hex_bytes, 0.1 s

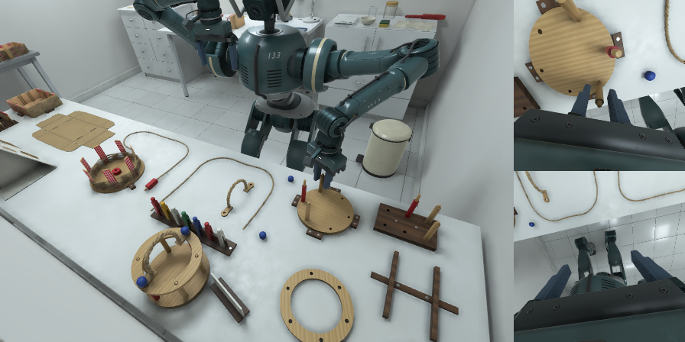R -148 303 840, 0 100 0, -88 0 47, 110. L 159 563 530, -1 100 0, -52 0 85, 32. Base. Camera 1407, -5 69 72, 100 7 0

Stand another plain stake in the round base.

80080080080080080000080180078D800800800B63800800800
